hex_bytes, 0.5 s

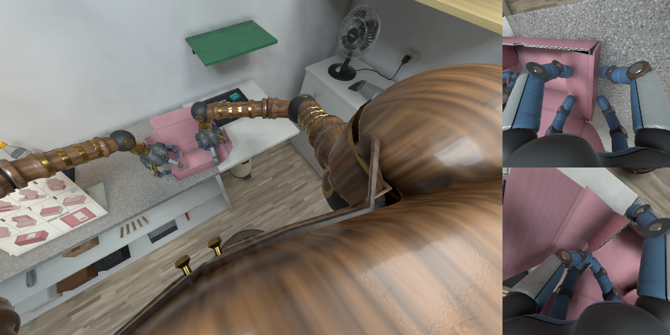R -217 798 550, -2 100 3, -96 -1 -27, 0, tips 0 3 172, 102 -5 180, -3 20 178, -14 1 180. L -418 781 438, 24 95 19, -31 26 -92, 71, tips 0 45 179, 46 0 179, 0 -45 179, -45 0 179. Base. Camera 849, 0 88 47, 100 0 0

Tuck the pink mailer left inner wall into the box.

7FD7FA802800800800FFF80080080080080080080080080080080080080D7EE86C6C86D4817BE68007937FA78E7F27F87FC87B7FA87B8017FA800800800
